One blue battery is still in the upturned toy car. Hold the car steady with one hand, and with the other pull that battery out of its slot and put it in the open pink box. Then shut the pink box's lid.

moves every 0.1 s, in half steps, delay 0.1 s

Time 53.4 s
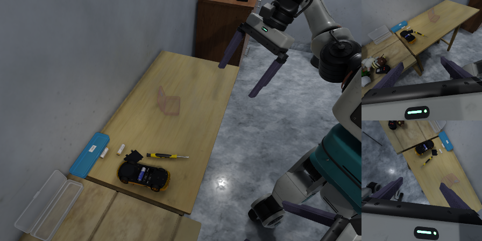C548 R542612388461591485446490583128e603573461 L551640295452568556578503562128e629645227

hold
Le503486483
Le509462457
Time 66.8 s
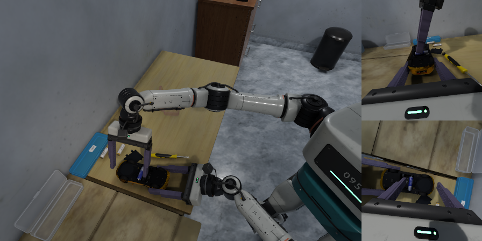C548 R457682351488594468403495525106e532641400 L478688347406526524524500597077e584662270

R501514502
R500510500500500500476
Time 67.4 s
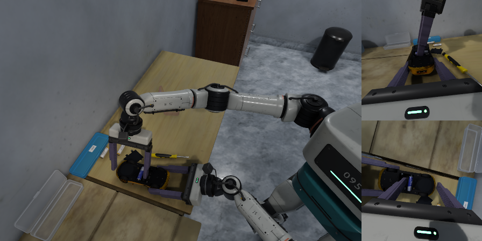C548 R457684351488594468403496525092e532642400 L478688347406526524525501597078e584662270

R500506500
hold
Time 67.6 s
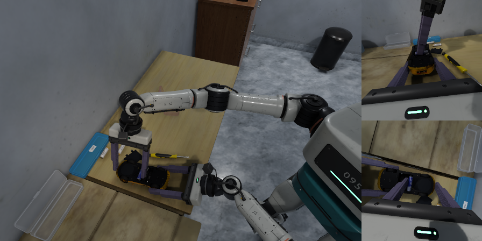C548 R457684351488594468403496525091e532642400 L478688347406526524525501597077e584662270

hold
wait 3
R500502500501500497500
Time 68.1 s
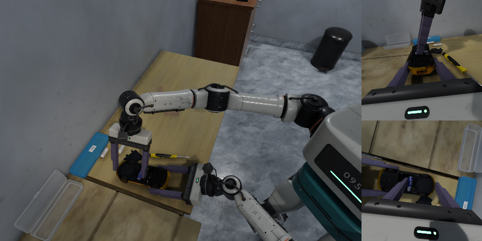C548 R457684351488594468403496525091e532642400 L478688347406526524525501597077e584662270

R500498500498500494500
R500496500497500492500
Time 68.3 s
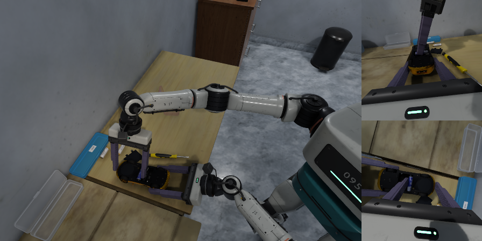C548 R457684351490594467403498525091e532641399 L478688347406526524525500597077e584662270

R501496502497500492500
hold
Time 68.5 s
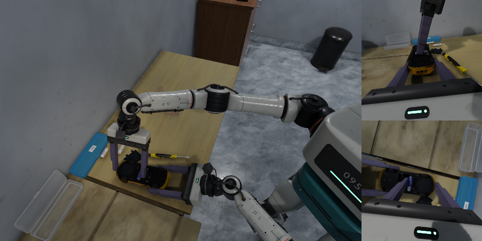C548 R457684351492594466403500525091e531639396 L478688347406526524525501597077e584662270

R500498500501500497510
R500498500501500497507
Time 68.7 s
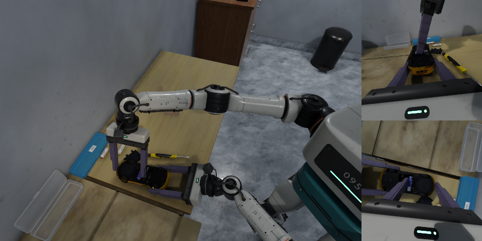C548 R457684351493594466403502525091e531639395 L478688347406526524525501597077e584662270

hold
R501500502
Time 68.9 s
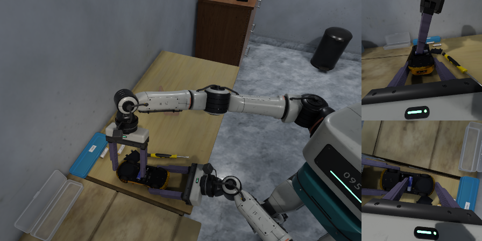C548 R457683351494594466403503525092e531638394 L478688347406526524525500597077e584662270

hold
hold
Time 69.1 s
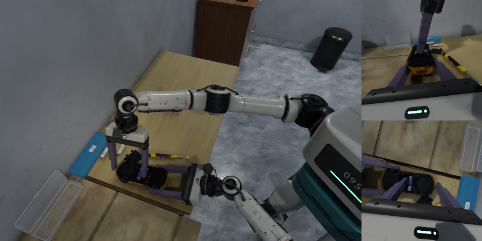C548 R457683351494594466403503525098e531638394 L478688347406526524525500597077e584662270

R500502500501500502500
R500504500502500506500
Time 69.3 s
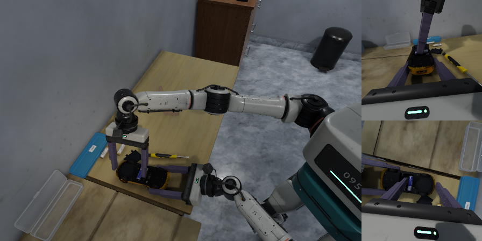C548 R457683351494594466403503525098e531639395 L478688347406526524524500597077e584662270

R500504500502500511500
R500502500502500511500
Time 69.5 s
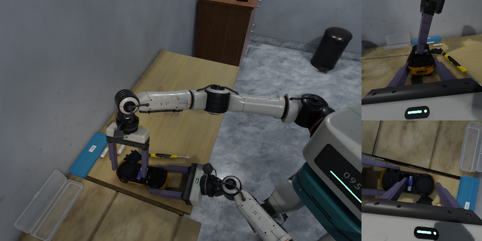C548 R457684351491594467403499525098e532641399 L478688347406526523524500597077e584662270

R500502500502500506484
hold
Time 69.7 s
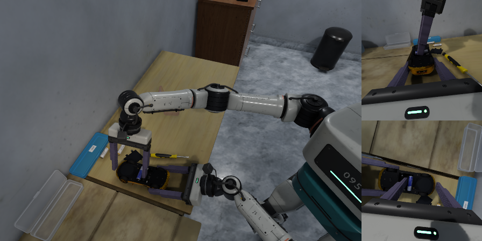C548 R457684351487594468403495525098e532642401 L478688347406526523524500597077e584662270

R500500500499500498500
hold
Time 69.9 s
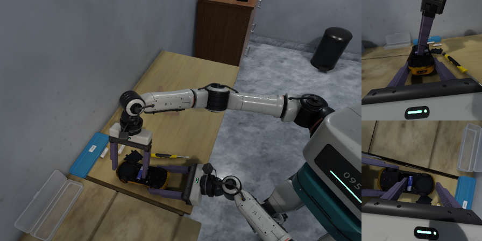C548 R457684351487594468403496526091e532642401 L478688347406526523524501597077e584662270

hold
hold
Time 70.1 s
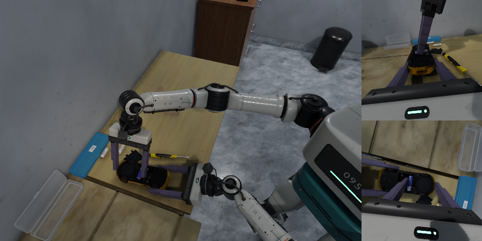C548 R457684351488594468403496525091e532642400 L478688347406526523524500597077e584662270

hold
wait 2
R499500498499498496500
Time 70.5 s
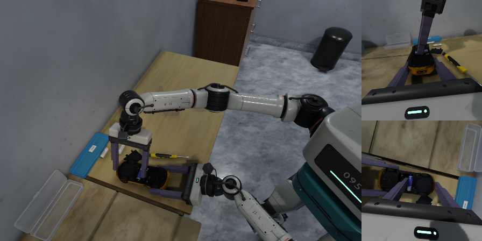C548 R457684351488594468403496525091e532642400 L478688347406526523524500597077e584662270

R499498498497498492500
R500494500498500489500
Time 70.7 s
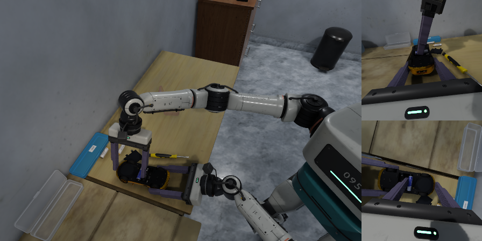C548 R457684351490594468403498525091e531640398 L478688346406526523524500597077e584662270

R503494501498500489500
R502496499498500494500
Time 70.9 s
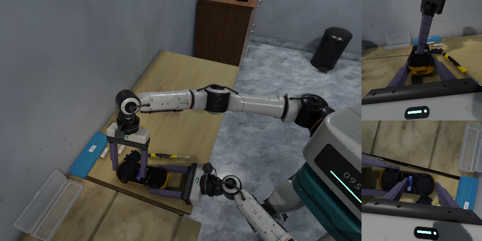C548 R457684351494594466403502525091e531638394 L478688347406526523524500597077e584662270

R502498499498500497510
hold
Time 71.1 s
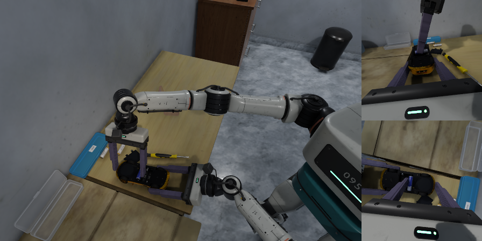C548 R457683351495594466403504525091e531637393 L478688346406526523524500597077e584662270

hold
hold
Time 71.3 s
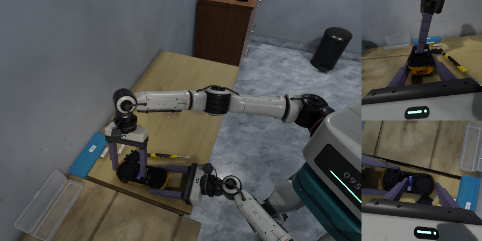C548 R457683351495594466403504525091e531637392 L478688346406526523524500597077e584662270

hold
hold
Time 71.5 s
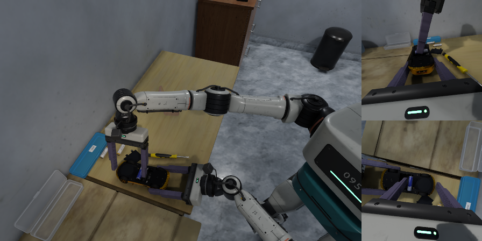C548 R457683351495594465403505525101e531637392 L478688346406526523524500597077e584662270

hold
hold
R500488500506500505500
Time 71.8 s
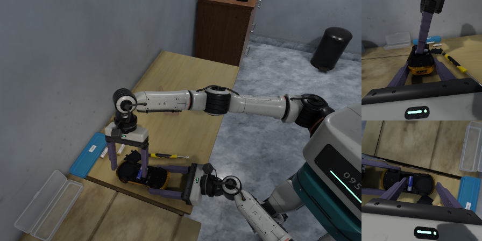C548 R457683351496594465403505525101e531637392 L478688347406526523524500597077e584662270

R503476501512500511500
R507470500516500513500
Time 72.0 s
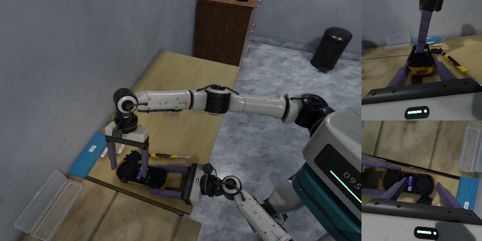C548 R457680351490595471403498525101e531637395 L478688347406526523524500597077e584662270

R509470499519500516460
R515478497521502520460
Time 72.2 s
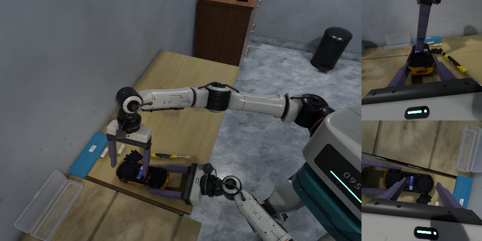C548 R458677351485596477404491525101e532637398 L478688347406526523524500597077e584662270

R523490499522504521460
R529498497524506525500
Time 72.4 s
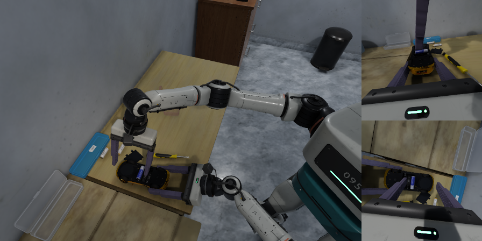C548 R461676351477596485405481525085e532638403 L478688347406526523524500597077e584662270

R533500495524506525460
R534502493524504525460
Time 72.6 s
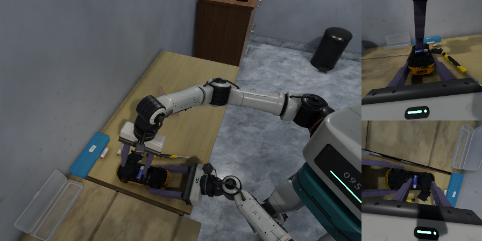C548 R464676350466594495409469526061e533639406 L478688347406526523524500597077e584662270

R534502493524504525460
R528502495522504521460
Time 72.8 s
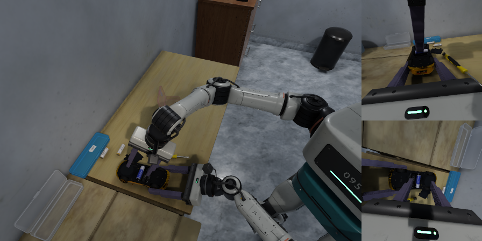C548 R468676350457590504413457524039e534640408 L478688347406526523524500597077e584662270

R519506496519504516500
R507512500511502509500
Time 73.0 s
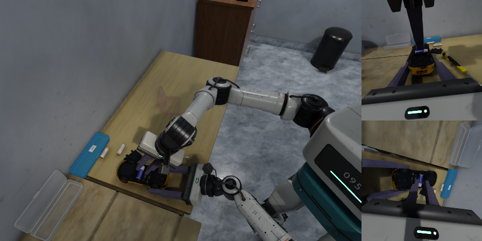C548 R470676349451586511417449522020e534640407 L478688347406526523524500597077e584662270

R497516502
R492514503500500500500
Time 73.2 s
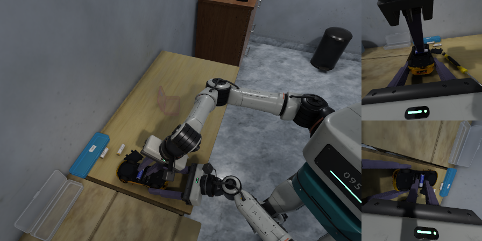C548 R470678350449585513417448521020e534641407 L478688347406526523524500597077e584662270

R494510502
R498506501
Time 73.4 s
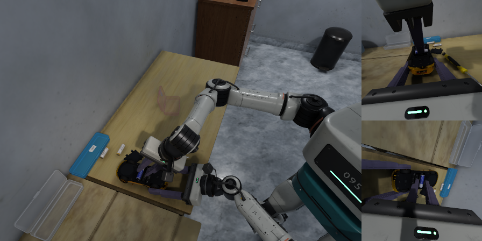C548 R469679350449585513417448521020e534641407 L478688347406526523524500597077e584662270

hold
hold
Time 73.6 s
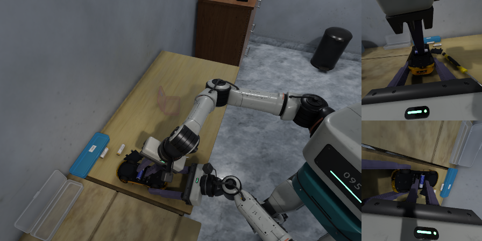C548 R469680350449585513417448521020e534641407 L478688347406526523524500597077e584662270

hold
R494508502
R489516502
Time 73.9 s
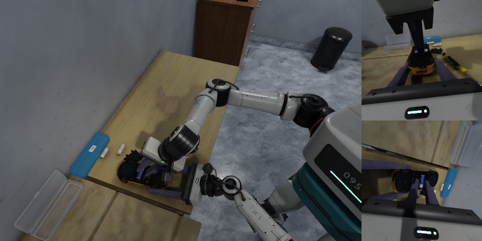C548 R468681350449585513417448521020e534642407 L478688347406526523524500597077e584662270

R489518502
R491516501
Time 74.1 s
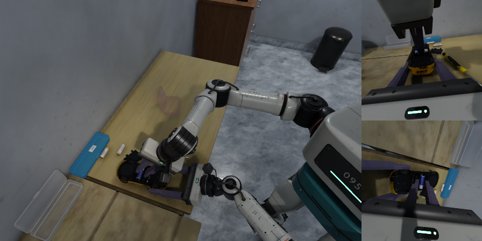C548 R467682350449585513417448521020e534642407 L478688347406526523524500597077e584662270

R493512500
R496508501
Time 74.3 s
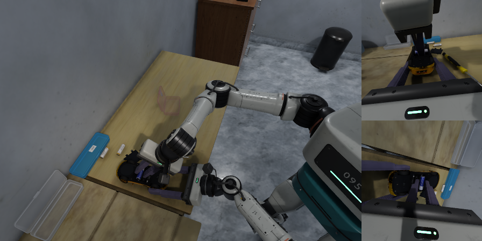C548 R467684350449585513417448521020e534643407 L478688347406526523524500597077e584662270

R498504501
hold
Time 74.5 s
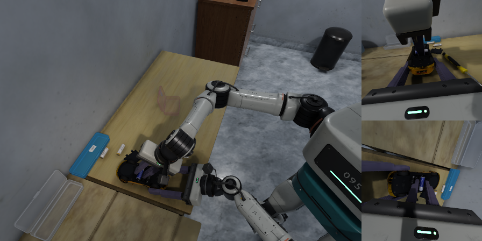C548 R466684350449585513417448521020e534643407 L478688347406526524524500597077e584662270

R498502501500500500479
hold
hold
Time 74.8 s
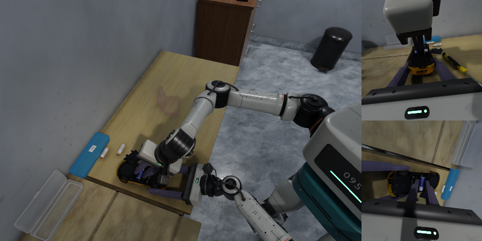C548 R466684350449585513417448521020e534643407 L478688347406526524524500597077e584662270

hold
hold
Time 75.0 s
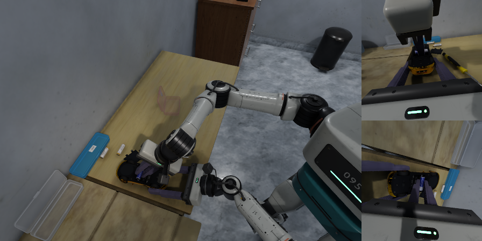C548 R466684350449585513418447521013e534643407 L478688347406526523524501597077e584662270

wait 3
R500502500506500498500
R501500497512500496500
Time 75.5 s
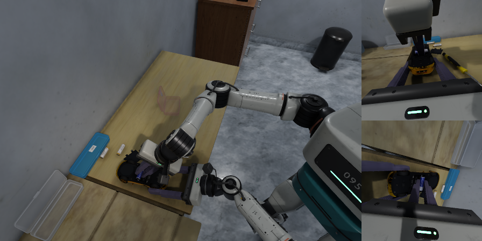C548 R466684350449585514417447520013e533643406 L478688347406526523524500597077e584662270

R501500497517500496500
R499500496521500495500
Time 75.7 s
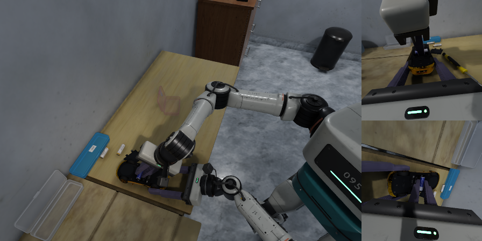C548 R466684350451585520417448517013e532642403 L478688347406526523524500597077e584662270

R501500497523500494500
R499500498522500492500
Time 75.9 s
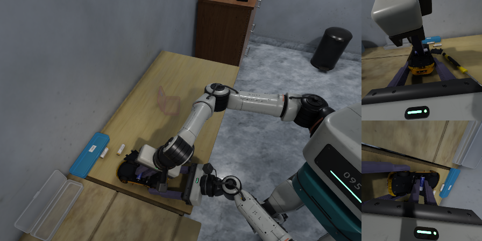C548 R466683350452584526416448514013e531641398 L478688346406526523524500597077e584662270

R500498500520500494500
R499496503521500495500
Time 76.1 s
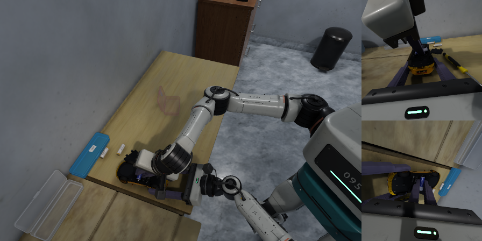C548 R467683350455583533414449510013e531640393 L478688346406526523524500597077e584662270

R502494506517498496500
R501492509511498498500
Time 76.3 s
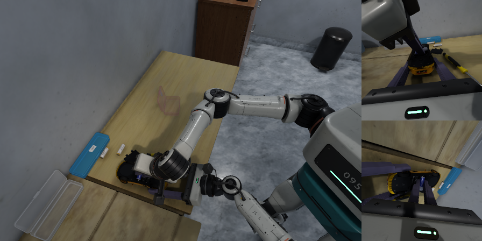C548 R467683351456581539413450506013e531639390 L478688346406526523524500597077e584662270

R501488509504500499500e501484502
R501484504e501476502
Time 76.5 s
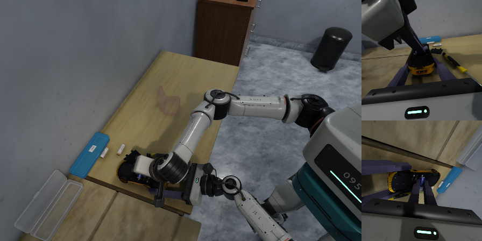C548 R467682352456580541413451503013e531637390 L478688347406526524524500597077e584662270

R501474502e502468499
R501468502e503466501
